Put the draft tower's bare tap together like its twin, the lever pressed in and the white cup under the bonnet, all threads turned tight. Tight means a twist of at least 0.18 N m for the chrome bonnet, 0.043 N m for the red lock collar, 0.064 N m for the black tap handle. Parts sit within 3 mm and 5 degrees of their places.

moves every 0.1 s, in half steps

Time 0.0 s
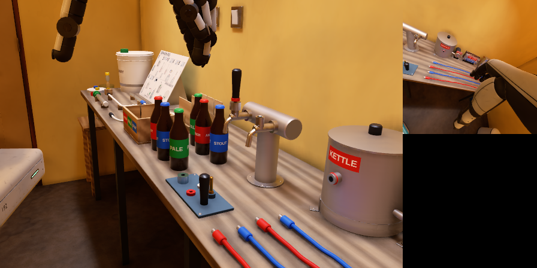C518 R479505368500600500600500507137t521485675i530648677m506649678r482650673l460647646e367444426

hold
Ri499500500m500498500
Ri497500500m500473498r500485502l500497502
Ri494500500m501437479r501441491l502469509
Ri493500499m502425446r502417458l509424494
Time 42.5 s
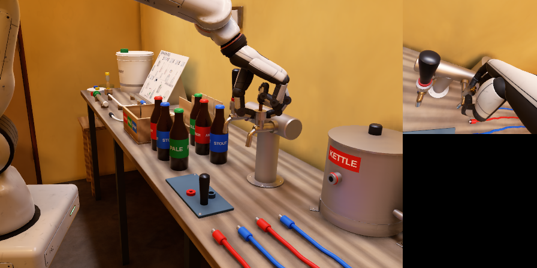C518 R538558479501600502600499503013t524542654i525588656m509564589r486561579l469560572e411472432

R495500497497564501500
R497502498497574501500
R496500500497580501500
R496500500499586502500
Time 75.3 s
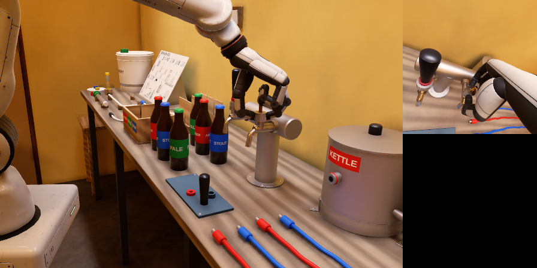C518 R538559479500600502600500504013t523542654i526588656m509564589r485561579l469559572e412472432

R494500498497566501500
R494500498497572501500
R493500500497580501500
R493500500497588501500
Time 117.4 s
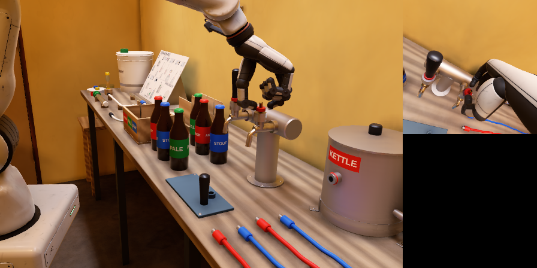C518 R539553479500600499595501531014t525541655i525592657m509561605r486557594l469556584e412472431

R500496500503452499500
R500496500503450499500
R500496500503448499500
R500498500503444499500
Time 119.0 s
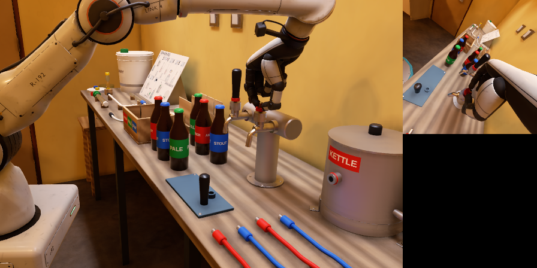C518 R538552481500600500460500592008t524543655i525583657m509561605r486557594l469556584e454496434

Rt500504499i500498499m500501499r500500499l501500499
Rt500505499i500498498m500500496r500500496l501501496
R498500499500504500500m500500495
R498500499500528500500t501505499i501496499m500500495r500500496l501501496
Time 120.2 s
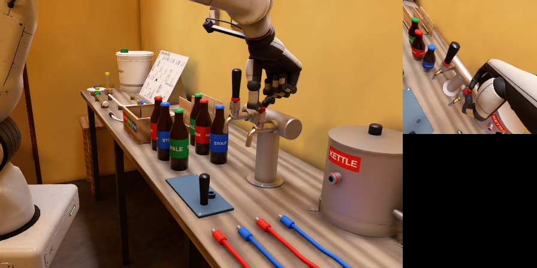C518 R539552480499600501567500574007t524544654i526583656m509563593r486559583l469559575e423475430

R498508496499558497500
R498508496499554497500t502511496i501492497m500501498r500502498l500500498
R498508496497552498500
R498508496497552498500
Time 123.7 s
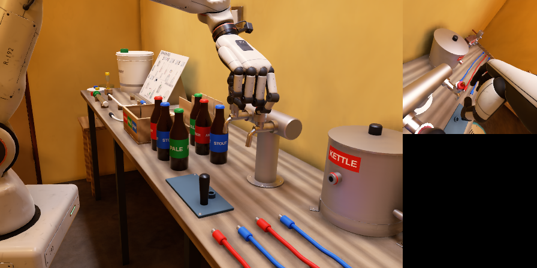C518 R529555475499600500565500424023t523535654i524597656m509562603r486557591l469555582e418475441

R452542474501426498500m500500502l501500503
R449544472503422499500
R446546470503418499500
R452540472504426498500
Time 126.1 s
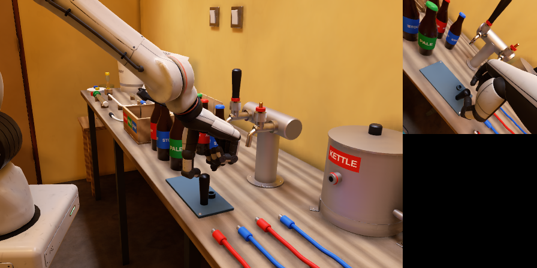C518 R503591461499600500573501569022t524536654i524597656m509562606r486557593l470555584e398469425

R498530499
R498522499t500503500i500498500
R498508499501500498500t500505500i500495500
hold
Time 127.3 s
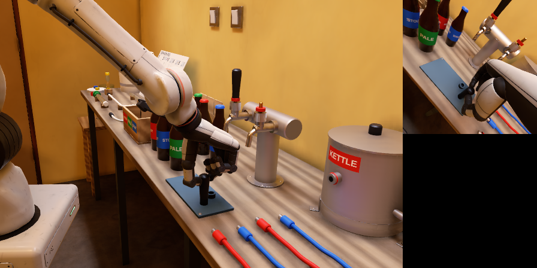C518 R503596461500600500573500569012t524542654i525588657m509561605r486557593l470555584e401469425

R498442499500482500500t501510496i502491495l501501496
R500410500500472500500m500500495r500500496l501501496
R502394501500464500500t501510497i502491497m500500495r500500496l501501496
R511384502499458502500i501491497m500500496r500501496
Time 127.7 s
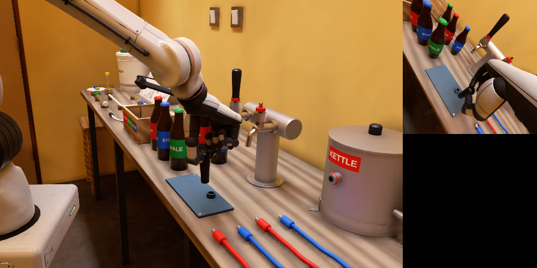C518 R504578462502600500557499582009t524543654i526587655m509561598r486557588l470556579e395469424

R522386509499454502500m500500496r500501496l500501497
R541392521501454503500m500500496r500501496l500501497
R554400530501456503500m500500496r499501496l500501497
R566408535500458504500m500501496r499501496l500501497
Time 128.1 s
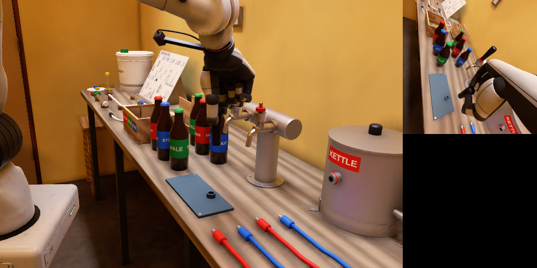C518 R512554466502600500526500596009t524543654i525586656m509561593r486559582l470558575e406470425

R567422536501462503500
R564430534501466503500m500502498r500502498l500501499
R554438530501470503500
R552440530502470501500
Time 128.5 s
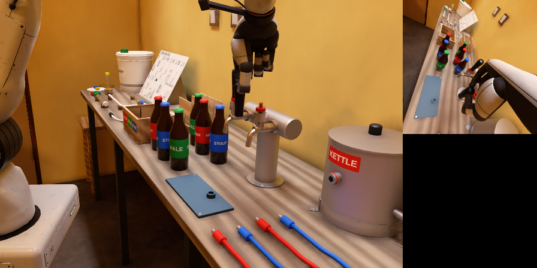C518 R526539473500600500500500600010t524543654i525586656m509563589r486560580l469559572e428477428

R545450526502476501500
R539458520500480500500
R533462519500480500500
R528476515500480500500
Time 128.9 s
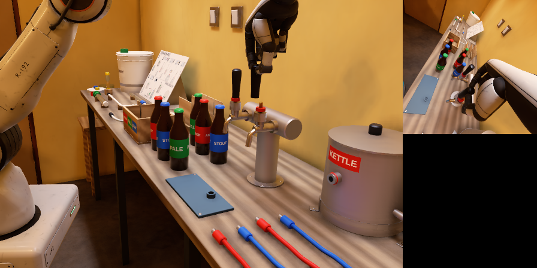C518 R535529479500600500482500598010t524543654i525586656m509563589r486560580l469559572e446489432

R523492512502480501500
R515500507502486501500
hold
hold
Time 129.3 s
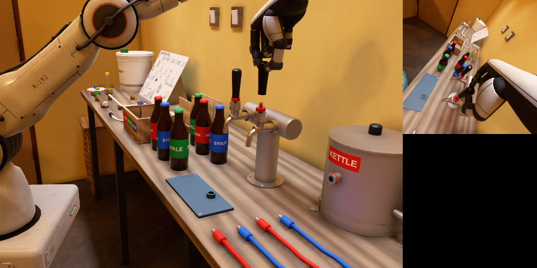C518 R538528481500600500473500596010t524543654i525586656m509563589r486560580l469559572e456498434

hold
R498514496500492500500
R498528496500484500500
R498528496500488500500
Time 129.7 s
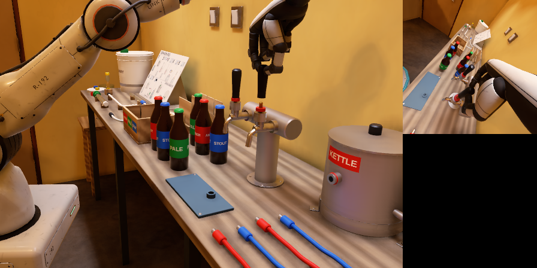C518 R538531480500600500467500594010t524543654i525586656m509563589r486560580l469559572e457500434

R497518498
R496514500500498500500
R496516502
hold
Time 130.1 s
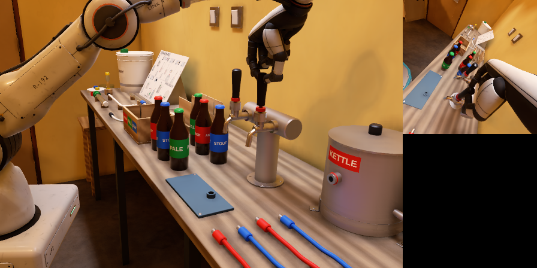C518 R538536480500600500465500594010t524544654i525587656m509563589r486560580l469559572e456499434

hold
hold
R498500499500524500500
R499500497500548500500
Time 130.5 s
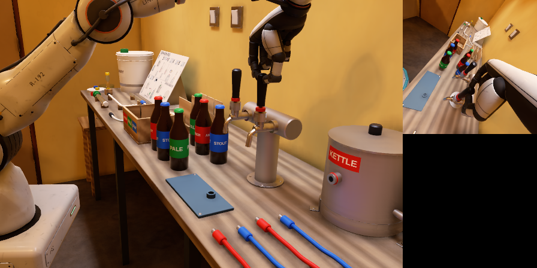C518 R538536481500600500471500596010t524544654i525587656m509563589r486560580l469559572e454496434

R499500494501562498500
R499500494502570497500
R499500494502578497500
R499500494500578496500
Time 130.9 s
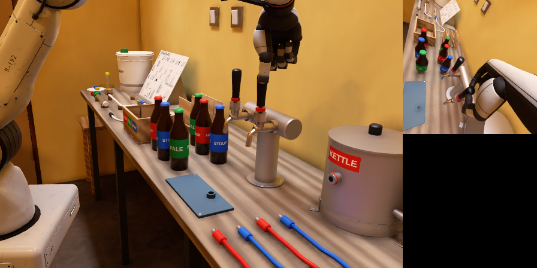C518 R538536480499600500529501596010t524544654i525587656m509563589r486560580l469559572e435481430

R497500493500576496500
R496500495500572496500
R496500495500566496500
R498500496499564497500
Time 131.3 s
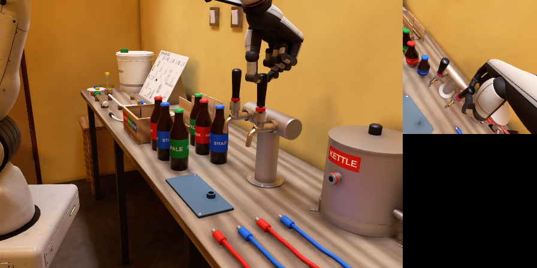C518 R538536479499600501574500567010t524544654i525587656m509563589r486560580l469559572e418473430

R497500498499560497500
R497500498499558497500
R496500495499558497500
R495500497499556497500
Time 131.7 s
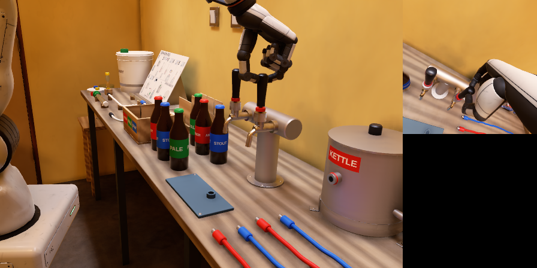C518 R538536479500600502596500529010t524544654i525587656m509563589r486560580l469559572e410471430

R497500498497558498500
R497500498497562501500
R497502498498568499500
R497502498498576499500
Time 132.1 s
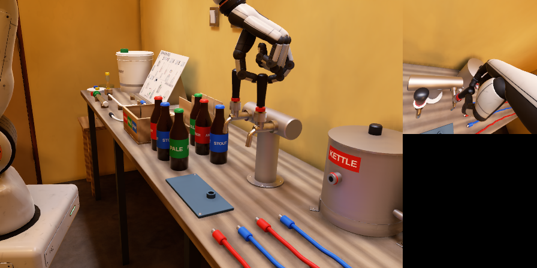C518 R537536479500600502598500481010t524544654i525587656m509563589r486560580l469559572e410471433

R497500498497586501500
R496502500496590502500
R496502500496586502500
R497500501497582501500
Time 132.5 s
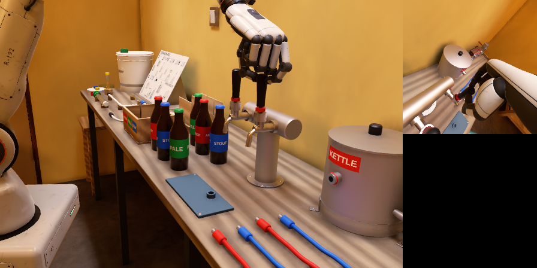C518 R537536479501600501566501425010t524544654i525587656m509563589r486560580l469559572e421476442

R497500501497574501500
R498502499498570503500
R497500498498562503500
R497500498498554503500t503510496m500501499r499501499
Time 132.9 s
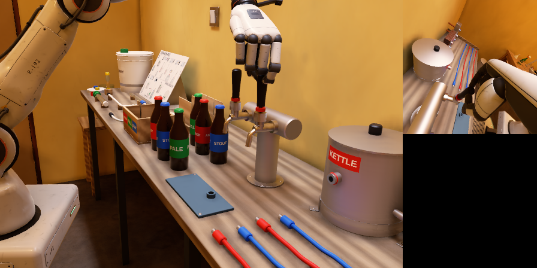C518 R536536479501600500521500402010t524544654i525587656m509563589r486560580l469559572e436487453

R497502501501538503500t501505498i501495498
R498500499501518503500t499500500i500499500m500499500r500499500
Rt499499500i500501500m500499501r501499500
R498498496t500499500i500502500
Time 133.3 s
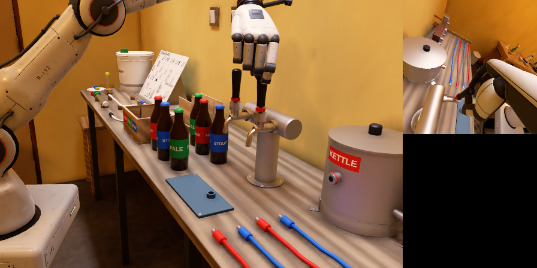C518 R536536479500600500509500400012t524542654i525588657m509563589r486560580l469559572e443494457

R498498496500488500500t500498500i500502500
R498498496500470500500t500497500i500503500
R498496496500454500500t499496500i499503500
R499494497501444498500t500497500
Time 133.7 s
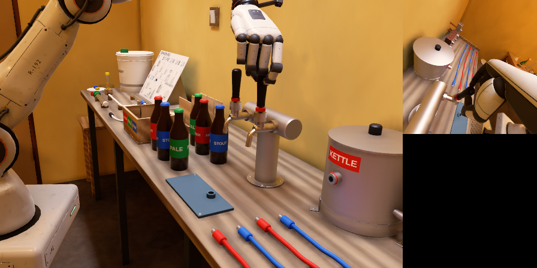C518 R536536479499600500534500406018t523538654i524592657m509563590r486560580l469559572e437488453

R499496497502436497500t501500500i499503500m500499506r499499502l500500503
R499496497502430497500i500502500m500498510r499498509l500499505
R499496497502424497500m500498510r499499507l501497508
R501494498502418497500m500500508r500499504l501498505
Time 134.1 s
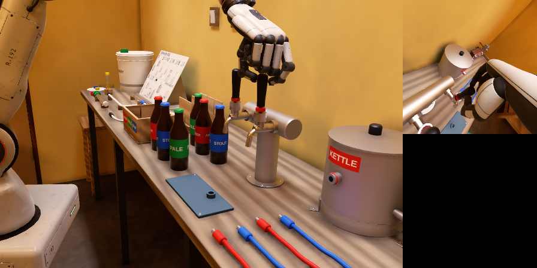C518 R537536479499600499579501438017t524539654i524594657m509561600r485558587l469557579e422477443

R499494497504412498500m500501506r500500503
R499496497504410498500r500500503l500500502
R499496497505418496500t500500501r500500503l500500502
R501494498505428496500r500500503l501500502
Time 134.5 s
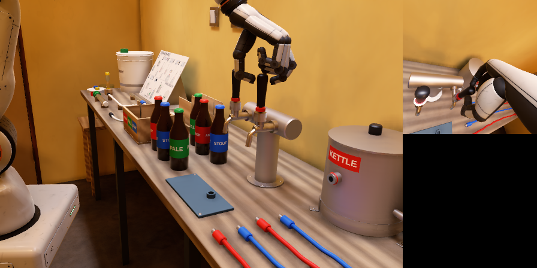C518 R537536479498600499599502490018t525539654i524594657m509562605r486558590l469556582e411472433

R501494498503434495500r500500503l501500502
R502494497504440498500
R501494498504444498500r500499502l500499501
R501496498504444498500
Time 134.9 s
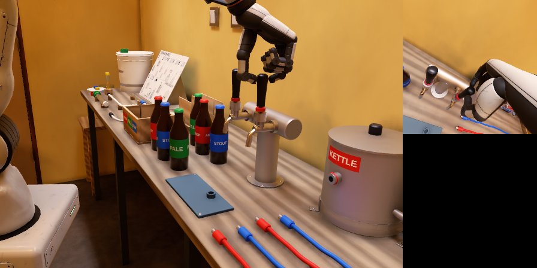C518 R538536479500600499591500541018t524539655i524594657m509562605r486557594l469556584e411471430

R500496500503442499500l501499501
R501496498503442499500
R501498498503438499500
R500498500503436502500
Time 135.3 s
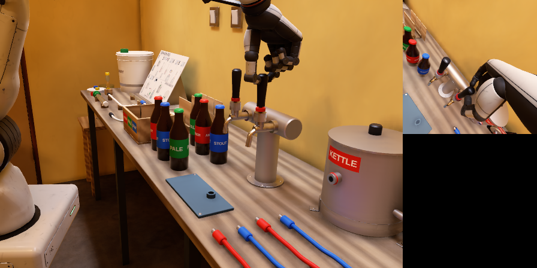C518 R538536480501600499563500578018t525539655i524594657m509562605r486557594l470555585e418473430

R499498502503432502500
R499498502502424501500
R500498500502422501500
R499498502501424503500
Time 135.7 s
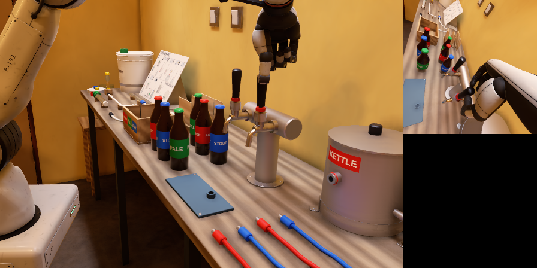C518 R538536480502600500512500599018t525539655i524594657m509562605r486557594l470555585e435481430

R497498501501428503500t500505500i500495500
R497498501501434503500
R497500501500446504500i501495500
R497500501500468504500t500498500i501494500
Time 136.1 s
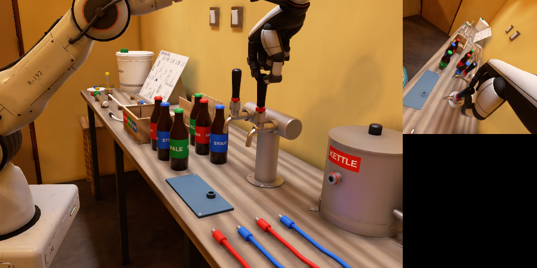C518 R538536481502600501467500594012t525543655i525589657m509562605r486557594l470555585e453495433

R497500501500488504500t499499499i500498499r500500499
Rt500504497i500496497m500500497r500501497l500501497
Rt501510496i501493496m500500495r500500496l501500496
Ri501492496r500500496l501501496
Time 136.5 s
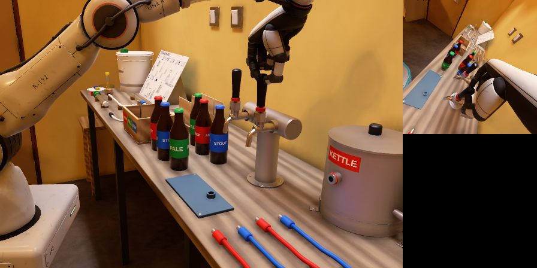C518 R538536481500600500464500593010t525543654i525587656m509562601r486557591l470556582e456498434

R497496498t501510497i502490496m500500495r500500496l501501496
Rm500500496r500500496l501501496
Rt501510497m500500496r500501496l500501497
R497496498m500500496r500501496l500501497
